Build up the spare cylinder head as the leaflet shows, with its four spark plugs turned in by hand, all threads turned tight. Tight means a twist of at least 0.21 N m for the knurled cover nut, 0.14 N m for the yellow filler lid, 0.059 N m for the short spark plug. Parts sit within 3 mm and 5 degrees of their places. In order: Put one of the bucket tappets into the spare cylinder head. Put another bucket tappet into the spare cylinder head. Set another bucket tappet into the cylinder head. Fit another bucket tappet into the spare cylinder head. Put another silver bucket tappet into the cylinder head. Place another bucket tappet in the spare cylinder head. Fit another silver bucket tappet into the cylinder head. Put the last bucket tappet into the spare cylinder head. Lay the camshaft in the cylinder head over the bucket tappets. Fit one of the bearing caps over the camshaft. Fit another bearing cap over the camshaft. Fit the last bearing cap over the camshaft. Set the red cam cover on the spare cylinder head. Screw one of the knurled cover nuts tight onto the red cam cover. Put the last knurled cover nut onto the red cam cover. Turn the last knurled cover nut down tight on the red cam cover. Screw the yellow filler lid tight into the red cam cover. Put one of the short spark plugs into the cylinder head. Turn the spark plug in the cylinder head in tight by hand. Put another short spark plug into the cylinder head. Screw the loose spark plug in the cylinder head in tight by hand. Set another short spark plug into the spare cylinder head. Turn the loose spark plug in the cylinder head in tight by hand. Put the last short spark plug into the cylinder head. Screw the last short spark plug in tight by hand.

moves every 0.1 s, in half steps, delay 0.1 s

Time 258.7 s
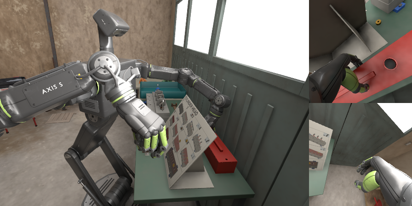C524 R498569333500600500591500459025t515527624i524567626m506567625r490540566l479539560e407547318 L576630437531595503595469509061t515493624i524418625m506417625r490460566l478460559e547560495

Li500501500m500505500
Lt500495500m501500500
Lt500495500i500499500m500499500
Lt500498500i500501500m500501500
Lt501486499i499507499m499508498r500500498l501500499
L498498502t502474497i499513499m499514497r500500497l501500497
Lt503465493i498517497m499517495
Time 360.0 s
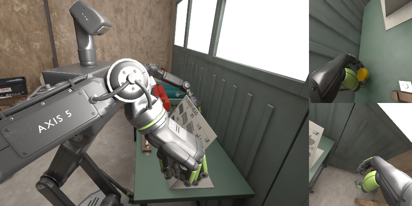C524 R514569313500600500598500482025t515527624i524567626m506567625r490540566l479539560e430546277 L577638518514598510442500582038t515481624i524429625m506427625r490459563l479461557e491560529

L481448472500488500500t501489498i499505499m500507498r500500497l501500497
L482436460500484500500t500488498
L481426452500482500500t500486498i499506499m500508498r500500497l500500498
L480420447500480500500t500485497i499507498l500500498
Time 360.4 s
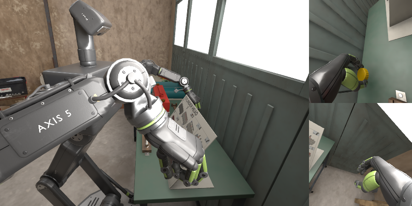C524 R514568313500600500598500482025t515527624i524567626m506567625r490540566l479539560e430546277 L573628512513598511436500577038t516481624i524429625m506427625r490460560l480461554e483554534

L478418445500480502500t501483497m500509498r500499497
L478420447498480502500l500499498
L479422449498478500500i499507499
L480420447500478500500r499499499
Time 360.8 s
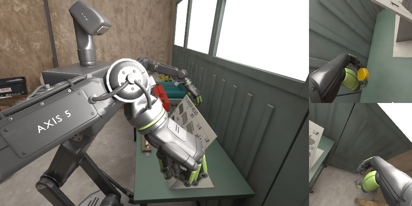C524 R514569313500600500598500482025t515527624i524567626m506567625r490540566l479539560e430546277 L568609499511599513424500565037t516481624i524429625m507427626r490459557l479460552e477550537

L480420447500480502500
L480422447500480502500t500484497m499509497r499499499l500499499e509480495
L479424449500480500500e513478493
L481432456498482500500e515480492
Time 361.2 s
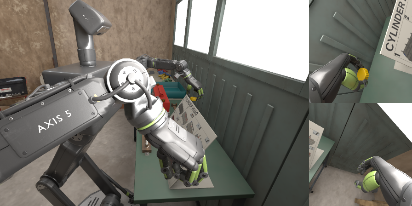C524 R514568313500600500598500482025t515527624i524567626m506567625r490540566l479539560e430546277 L564592488509598515415500553037t516481624i524429625m506427626r490458556l478459551e477547537

L484448466498486500500
L490470483
hold
L498498500500500502500
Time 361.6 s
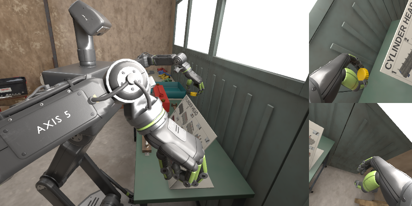C524 R514569313500600500598500482025t515527624i524567626m506567625r490540566l479539560e430546277 L562583482508598515411500546037t516481624i523430625m506428625r490458556l478459551e480544536

hold
hold
L498498502 B500500501
B500504508
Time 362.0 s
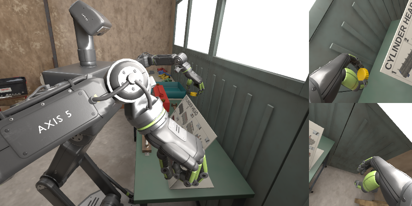C524 R514569313500600500598500482025t515527624i524567626m506567625r490540566l479539560e430546277 L562583482507599515411500546037t516481624i523430625m506428625r490458556l478459551e480544536

B500511521
B499518535
B499524548
Lt499484496m501509497r500499499 B498530559
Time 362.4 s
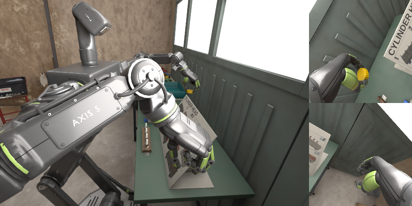C524 R520569321500600501599500488025t515527624i524567626m506567625r490540566l479539560e438546281 L558582493507598516409499540037t516481624i523430625m506428625r490458556l478459551e473544543

B498534566
B497536571
B497536572
L497496497 B497535569
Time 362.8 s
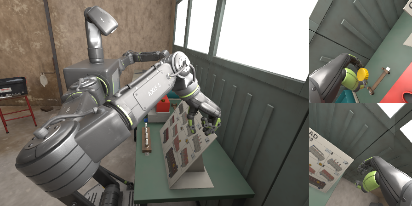C524 R538569357500600500600500507025t515527624i524567626m506567625r490540566l479539560e465546300 L541583532503599517402500522037t515481624i524430625m507427625r490457556l478459550e448544563

B498532563
Lt500489498i500504499m499506498l500499500 B498528555
B499522545
B499515531
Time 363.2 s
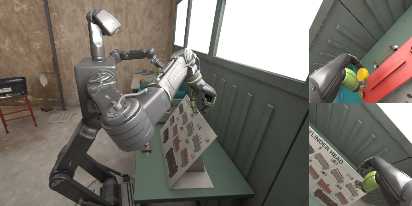C524 R547568397500600500596500528025t515527624i524567626m506567625r490540566l479539560e487546324 L513583569500599517400500501038t515481624i524430625m506427625r490457555l478458550e419544579

Li499504499 B500508517
hold
hold
hold
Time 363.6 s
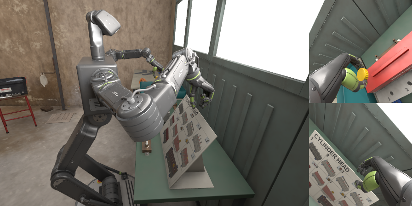C524 R549568405500600500595500532025t515527624i524567626m506567625r490540566l479539560e492546332 L507583575499599517400500496038t515481624i524429625m506427625r490457555l478458550e409544582

hold
hold
hold
hold
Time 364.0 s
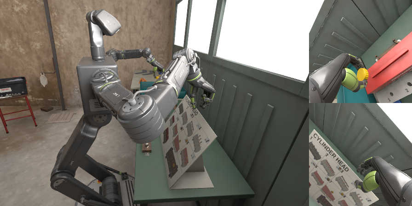C524 R549569405500600500595500532025t515527624i524567626m506567625r490540566l479539560e493546332 L507583575499599517400500496038t515481624i524429625m506427625r490457555l478458550e410544582

hold
hold
L501500474500490500500
L503502451500480500500
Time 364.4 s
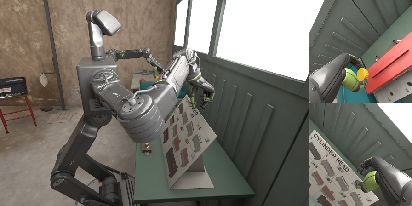C524 R549569405500600500595500532025t515527624i524567626m506567625r490540566l479539560e493546332 L507583575499599517400500495038t515481624i524429625m506427625r490457555l478458550e410544582

L509504430500474500500
L511506417500468500500t501487498i499505499m500508498
L510508411500466500500t501485498i499506499
L510508411500466500500t501483497i499507499m500509498e584466486
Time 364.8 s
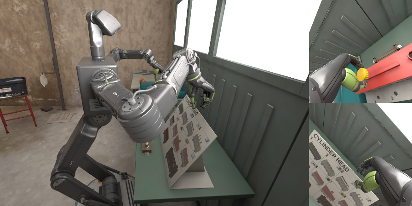C524 R549569405500600500595500532025t515527624i524567626m506567625r490540566l479539560e493546332 L509585559495598517403499474038t515481624i523429625m506427625r490457555l478458550e418541582

L510506411500464500500
L509506413498464499500
L507508411498464499500
L509510413500464500500
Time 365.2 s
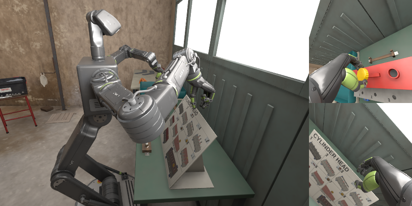C524 R549569404500600500595500532025t515527624i524567626m506567625r490540566l479539560e493546332 L511587540491598515414500450037t515481624i523429625m506427626r490457555l478458550e438534578

L509516415500466500500e606484441
L508524424499470502500e592492440
L503534451497480500500e561508460
L500538480498492499500e528518485
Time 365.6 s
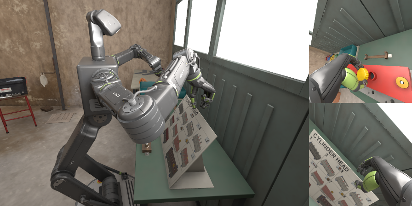C524 R549569404500600500595500532025t515527624i524567626m506567625r490540566l479539560e493546332 L514591523488598513428500431037t515481624i523429625m506427626r490457555l478458550e461531566

L497524498t500487498i500506499m500508498e510514497
Lt500489498i500505499m500507498e503506500
hold
hold
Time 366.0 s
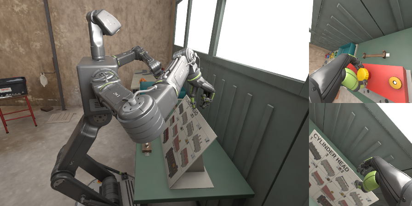C524 R549568405500600500595500532025t515527624i524567626m506567625r490540566l479539560e493546332 L514596521488598512429500429038t515481624i524430625m506427626r490457555l478458550e465534564

hold
L499500502502498501500
L499502504
L498504503500500503500
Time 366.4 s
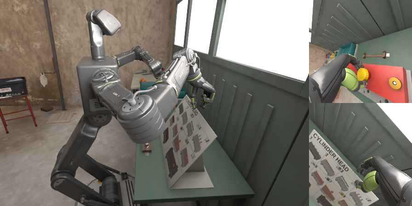C524 R549569404500600500595500532025t515527624i524567626m506567625r490540566l479539560e492546332 L514596521487598513430500429038t515481624i524430625m506427626r490457555l478458550e465534563

L498506503
L497506500
L497506500
L497508500
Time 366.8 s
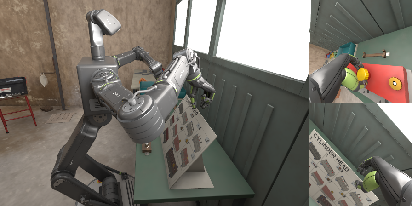C524 R549569404500600500595500532025t515527624i524567626m506567625r490540566l479539560e492546332 L514597522486598513430499429038t515481624i524430625m506427626r490457555l478458550e465535563

L496508502
L496506502
L499506502
L499506502
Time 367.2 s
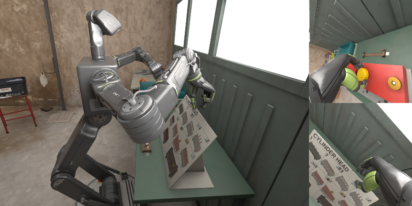C524 R549569404500600500595500532025t515527624i524567626m506567625r490540566l479539560e492546332 L514599522486598513430499429038t515481624i524430625m506427626r490457555l478458550e466536563

L497506500
hold
L496502502t500487498i499505499
L496498502t501486498i499506499m501508498
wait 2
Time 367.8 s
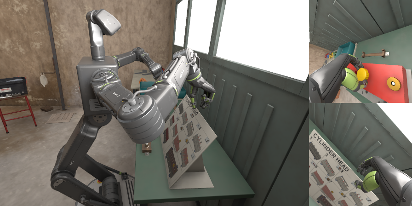C524 R549569404500600500595500532025t515527624i524567626m506567625r490540566l479539560e492546332 L514600522486598513430500429037t516481624i524430625m507428625r490457555l478458550e466536563

Lm500507498
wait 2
L497500500501516498500
L497500500501532498500
L496498502498538499500t500484497m500508498
L496498502498536499500t500482496i499508498m500509498
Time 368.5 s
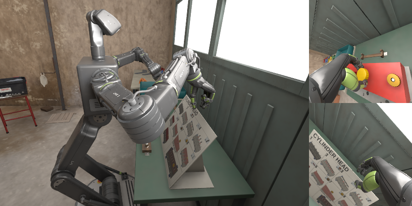C524 R549569404500600500595500532025t515527624i524567626m506567625r490540566l479539560e492546332 L514600522488598515422500438037t516481624i524430626m507428625r490457555l478458550e464536565

L497498500501536498500t500480495m500510497
L497498500501538498500t500479495i498509497
L497498500500538500500
L499498502500538500500t500481496i499508498m499509498e466498520
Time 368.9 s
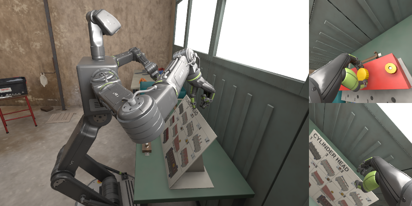C524 R549569404500600500595500532025t515527624i524567626m506567625r490540566l479539560e492546332 L514600521493598518408500462037t516481624i524430625m507428625r490457555l478458550e457537570

L499498502501538498500t500479495i499509498m499510497
L498498503500536497500
L498498503498536499500
L499498504500536500500
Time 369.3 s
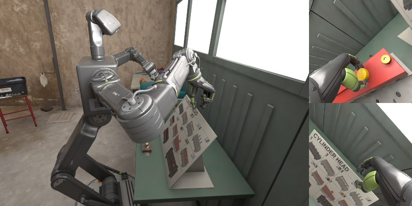C524 R549569404500600500595500532025t515527624i524567626m506567625r490540566l479539560e492546332 L513600521498598519401500490036t517481624i523430625m506428625r490457555l478458550e450538574

L499498504501538498500
L499498504500538497500
L500498503498536499500
L500498503500536500500t498479495e470496511
